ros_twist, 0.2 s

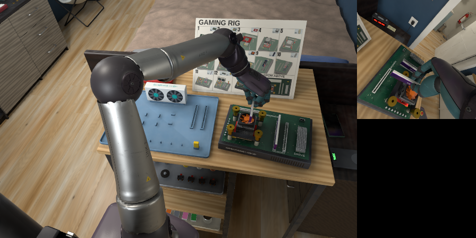R 538 -171 168, -1 3 -100, 0 -100 -3, 2, tips 15 37 124, 24 53 126, 7 55 125, -10 43 56, -22 42 51. Base. Camera -109 -193 774, 62 28 -73, 33 -94 -8

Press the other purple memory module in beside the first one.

twist: {linear: {x: -0.034, y: -0.231, z: -0.012}, angular: {x: -0.05, y: 0.01, z: -0.10}}
gripper: {position: 0.000}
thumb: {thumb_x: 0.000, thumb_y: 0.000, thumb_z: 0.000}
index: {index_x: 0.000, index_y: 0.000, index_z: 0.000}
middle: {middle_x: 0.000, middle_y: 0.000, middle_z: 0.000}
ring: {ring_x: 0.000, ring_y: 0.000, ring_z: 0.000}
little: {little_x: 0.000, little_y: 0.000, little_z: 0.000}
cmd_vel: {linear: {x: 0.000, y: 0.000}, angular: {z: 0.00}}
